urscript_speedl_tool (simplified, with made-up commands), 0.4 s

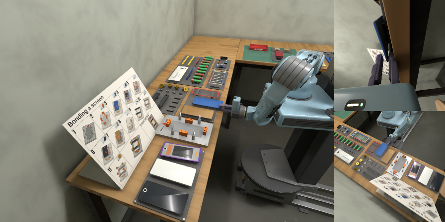R 270 613 827, -91 5 40, 5 100 -2, 14. Base. Camera 619, -2 60 80, 100 3 0

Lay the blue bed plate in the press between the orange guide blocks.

speedl(in_tool([0.001, -0.020, -0.001, 0.00, 0.00, 0.00]), a=5)
rq_move(254)
set_base([0.000, 0.000, 0.000])
